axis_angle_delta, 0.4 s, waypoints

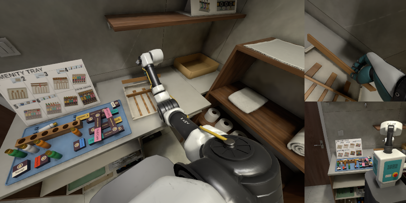R 655 -366 116, 0 0 -100, 99 -16 0, 1, tips 16 37 125, 23 54 125, 6 52 126, -10 43 56, -21 40 53. Base. Head -32 47. Camera 83 -46 579, 55 -36 -76, -52 -85 2

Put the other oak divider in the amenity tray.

position: 0.0 -0.5 -0.2; rotation: 0.42 0.57 0.71 9.8; gripper: 0.0; thumb: 0.0 1.5 -0.5; index: 0.0 -0.6 -0.2; middle: -0.1 -0.7 -0.4; ring: 0.0 0.0 0.0; little: 0.1 0.0 0.0
base: 0.0 0.0 0.0
